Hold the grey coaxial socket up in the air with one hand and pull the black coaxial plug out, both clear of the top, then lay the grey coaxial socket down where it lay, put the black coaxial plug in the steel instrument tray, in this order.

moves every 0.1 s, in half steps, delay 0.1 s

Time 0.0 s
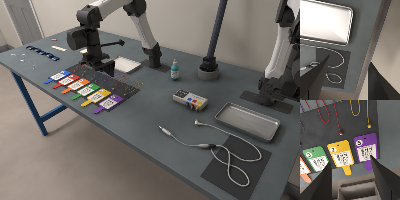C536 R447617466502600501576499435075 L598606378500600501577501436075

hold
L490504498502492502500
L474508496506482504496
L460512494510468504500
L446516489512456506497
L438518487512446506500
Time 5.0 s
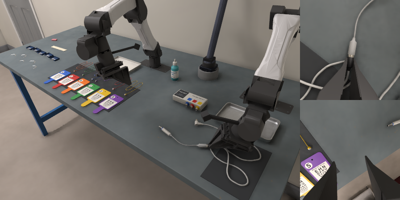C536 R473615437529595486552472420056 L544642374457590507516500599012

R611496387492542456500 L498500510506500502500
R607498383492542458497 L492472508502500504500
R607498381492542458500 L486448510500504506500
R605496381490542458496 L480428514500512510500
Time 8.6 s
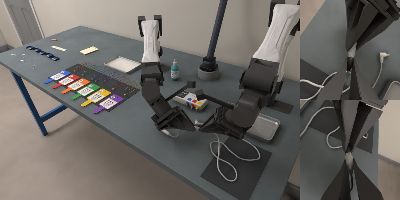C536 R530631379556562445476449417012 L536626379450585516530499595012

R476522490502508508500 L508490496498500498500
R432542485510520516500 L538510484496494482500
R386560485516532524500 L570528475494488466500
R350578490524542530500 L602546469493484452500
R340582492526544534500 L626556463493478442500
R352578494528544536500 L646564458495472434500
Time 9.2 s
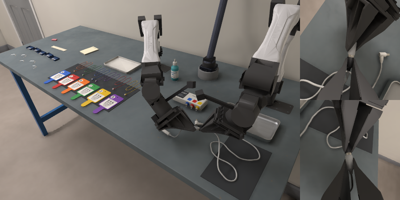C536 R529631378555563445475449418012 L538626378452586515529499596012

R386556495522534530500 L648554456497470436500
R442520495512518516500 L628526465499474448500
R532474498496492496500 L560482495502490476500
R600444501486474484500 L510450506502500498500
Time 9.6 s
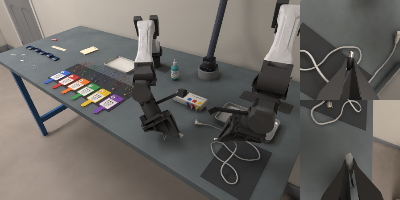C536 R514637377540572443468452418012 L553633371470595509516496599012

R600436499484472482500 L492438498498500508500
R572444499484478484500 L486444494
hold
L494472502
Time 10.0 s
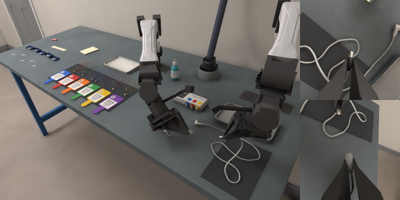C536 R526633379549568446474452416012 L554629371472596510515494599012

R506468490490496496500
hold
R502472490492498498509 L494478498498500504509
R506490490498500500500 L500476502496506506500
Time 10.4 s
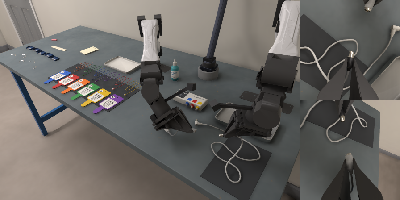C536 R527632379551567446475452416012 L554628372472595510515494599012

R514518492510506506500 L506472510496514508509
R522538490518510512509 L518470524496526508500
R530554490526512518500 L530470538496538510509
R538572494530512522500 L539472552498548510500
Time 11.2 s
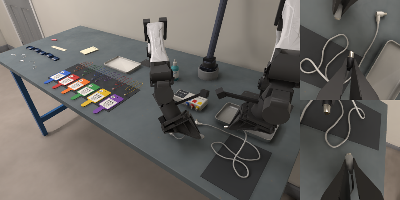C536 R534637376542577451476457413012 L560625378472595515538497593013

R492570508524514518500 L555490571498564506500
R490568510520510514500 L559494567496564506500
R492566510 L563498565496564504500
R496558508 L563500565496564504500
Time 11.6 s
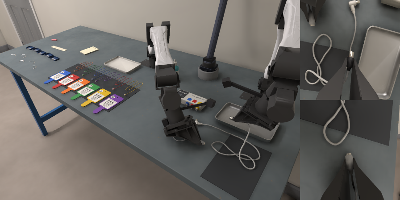C536 R534644376532584456475463411012 L567624386475594522561498579013

R498554506 L563502563496564504500
L559504563496564504500
R498554508510502504511 L559508561496564504500
L555512559496566504500
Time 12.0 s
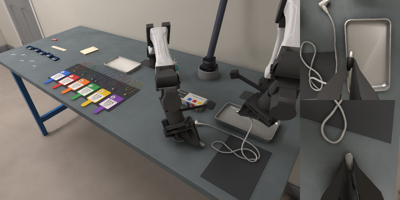C536 R534645376531585457474463410012 L574624394479594527580501560013

L553518553494566506500
L546520544492560506500
R500560516514502504500 L538520534492552506500
L526516520492540506500
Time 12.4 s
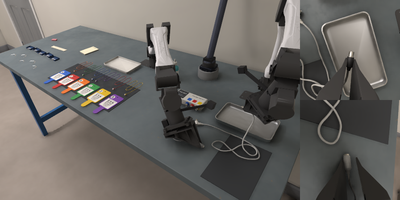C536 R534645375531584455474462411023 L580627402484594531593503536013

L516512508
hold
hold
R500550514512502502500 L504506502
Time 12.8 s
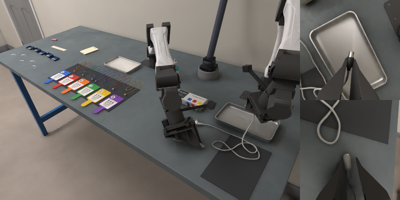C536 R534645375530584455474462411023 L583628404487594531597506523013

R498510510506502502500 L504518504498504498500
R494466506498502502504 L504534506502502496500
R492440512 L504554506504502496500
R490418524500502502511 L504570504
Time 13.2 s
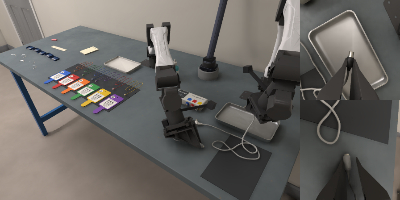C536 R534644375530584455474461411026 L583629404487594531597506521013

R486392540500500500500 L502578500
R481372556498498500510 L502572498500504498500
R477372574498496498500 L498558494
R473382588498496498510 L498544492
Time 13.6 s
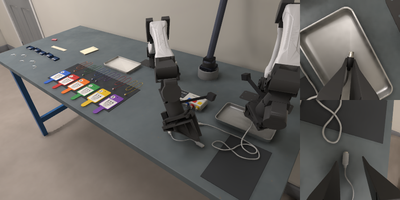C536 R532636379530584455474462411047 L584638406489593535598504522013

R465402600 L498532494
R461418602500498498503 L500522498496504500514
R465438590 L502516500498504500500
R473450570 L502508502498504500504
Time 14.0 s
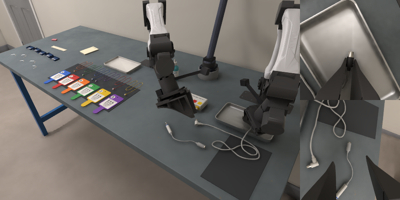C536 R528620390530583453474460412060 L584643405488594533598505521025

R484466546 L500488498496504502500
L498464492492504502511
L498434492
L498404492492502502513
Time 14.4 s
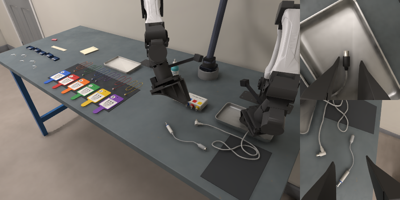C536 R525615398531583453474459412060 L583643405488594533598505521040

L500380496
L504372508498502500507
L510380518
L512400524
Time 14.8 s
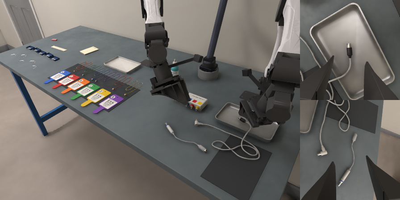C536 R525615398531583453475460412060 L582629401485595527597509520060

L512430526
hold
hold
hold
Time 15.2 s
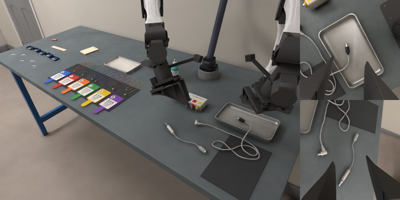C536 R525615398531583453475460412060 L583618403486595528598508521060

L502488504
hold
L500490500498502500500
L500490498
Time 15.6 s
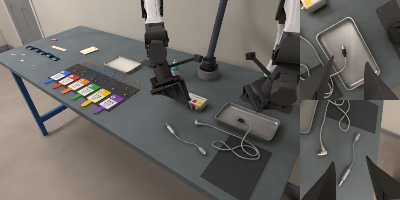C536 R525615398531583453475460412060 L583617405487594531598507521060

hold
hold
hold
hold
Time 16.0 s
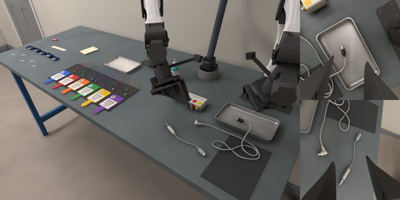C536 R525615398531583453475460412060 L583617405487594531598507521060

hold
hold
hold
hold
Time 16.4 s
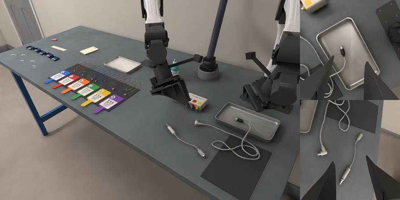C536 R525615398531583453475460412060 L583617405487594531598506521060

hold
hold
hold
hold
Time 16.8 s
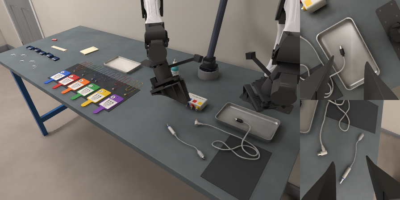C536 R525615398531583453475460412060 L583617405487594531598507521060

hold
hold
hold
hold
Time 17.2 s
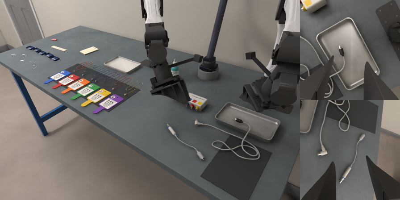C536 R525615398531583453475460412060 L583617405487594531598507521060

hold
hold
hold
hold
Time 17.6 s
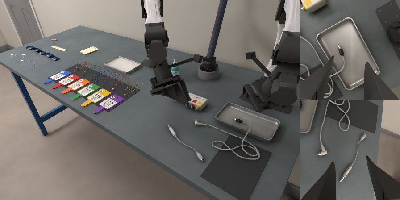C536 R525615398531583453475460412060 L583617405487594531598507521060

hold
hold
hold
hold
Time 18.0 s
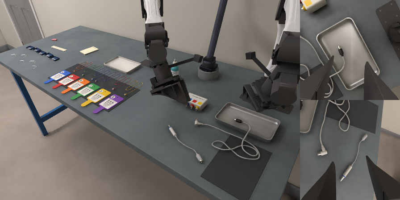C536 R525615398531583453475460412060 L583617405487594531598507521060

hold
hold
hold
hold
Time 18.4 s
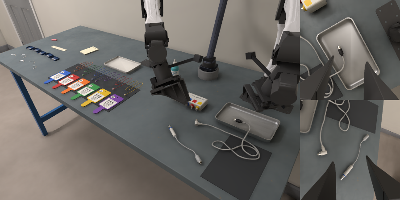C536 R525615398531583453475460412060 L583617405487594531598507521060

hold
hold
hold
hold
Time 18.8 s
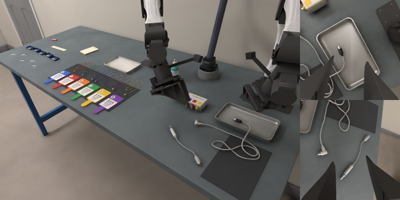C536 R525615398531583453475460412060 L583617405487594531598507521060

hold
hold
hold
hold
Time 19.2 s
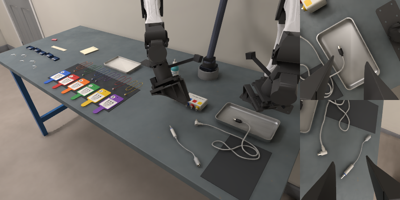C536 R525615398531583453475460412060 L583617405487594531598507521060

hold
hold
hold
hold
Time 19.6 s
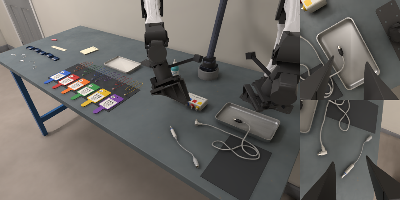C536 R525615398531583453475460412060 L583617405487594531598507521060

hold
hold
hold
hold
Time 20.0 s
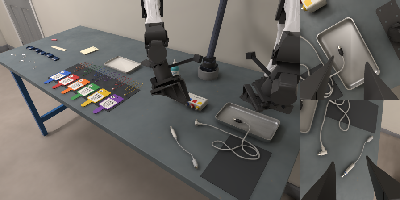C536 R525615398531583453475460412060 L583617405487594531598507521060

hold
hold
hold
hold
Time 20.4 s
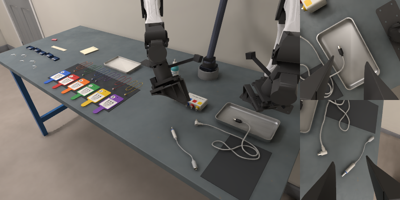C536 R525615398531583453475460412060 L583617405487594531598507521060

hold
hold
hold
hold
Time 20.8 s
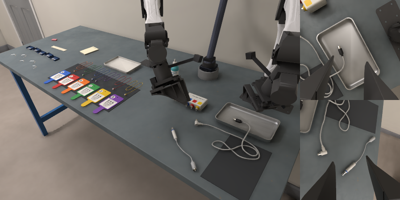C536 R525615398531583453475460412060 L583617405487594531598507521060

hold
hold
hold
hold
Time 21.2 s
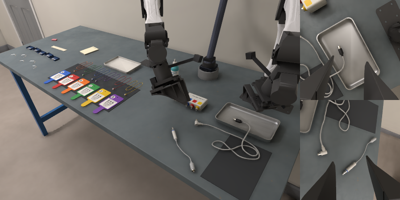C536 R525615398531583453475460412060 L583617405487594531598507521060

hold
hold
hold
hold
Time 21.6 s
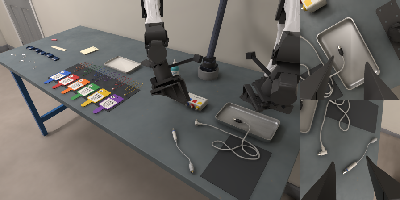C536 R525615398531583453475460412060 L583617405487594531598507521060

hold
hold
hold
hold
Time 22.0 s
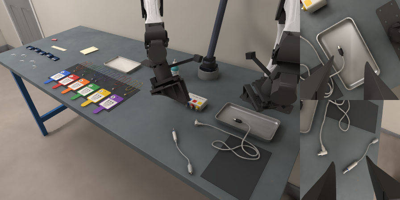C536 R525615398531583453475460412060 L583617405487594531598507521060

hold
hold
hold
hold
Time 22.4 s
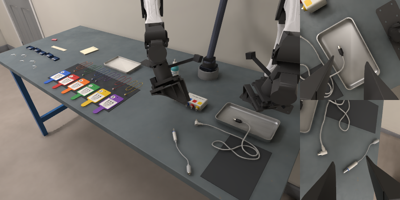C536 R525615398531583453475460412060 L583617405487594531598507521060

hold
hold
hold
hold
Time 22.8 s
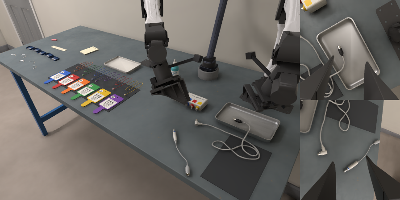C536 R525615398531583453475460412060 L583617405487594531598507521060

hold
hold
hold
hold
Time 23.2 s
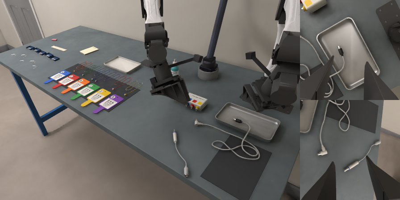C536 R525615398531583453475460412060 L583617405487594531598507521060

hold
hold
hold
hold
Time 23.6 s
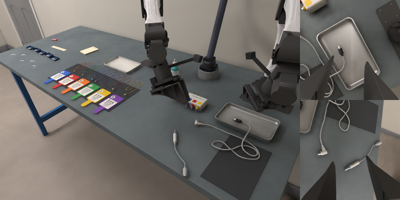C536 R525615398531583453475460412060 L583617405487594531598507521060

hold
R486478530496498498500 L466504466486506500500
R471470550494498498500 L431514435476508500500
R455462576492498498500 L395520407464512500500
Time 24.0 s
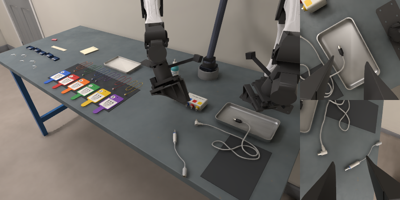C536 R524616400531583454475460412060 L582617404488595530598507519060

R441452587 L375524389458512502503
R439452595490496498500 L371522387456512504500
R441462601494496498500 L373520389456510504500
R445474603498494498500 L373520391456510504500
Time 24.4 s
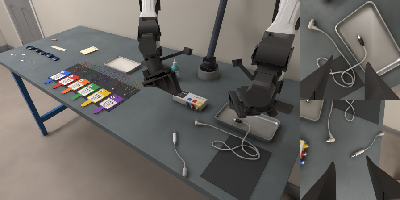C536 R517613411530583453473460412060 L568619393489598518599509510063

R449482605 L375524393458512502500
R459488592 L375524395458514500500
R471490574 L377524395458516500503
R487492550 L377528397456516500500
